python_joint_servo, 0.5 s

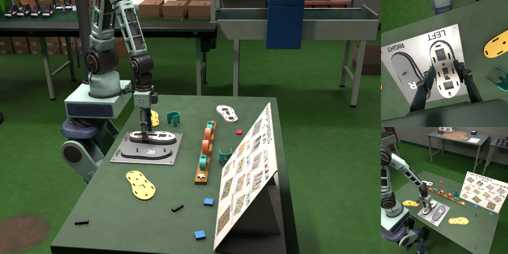R joints 34 12 -6 144 3 24 -42, 247 -178 862, 0 0 -100, -1 100 0, 56. Torso joints 328. Base. Camera 642 -1670 1616, -13 89 -43, 99 13 -3
arm.servo_j([0.591, 0.207, -0.098, 2.514, 0.045, 0.425, -0.733])
arm.gripper.move(0.056)
torso.move(0.328)
base.move(0.000, 0.000, 0.000)

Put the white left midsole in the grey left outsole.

arm.servo_j([0.589, 0.210, -0.099, 2.514, 0.045, 0.421, -0.733])
arm.gripper.move(0.068)
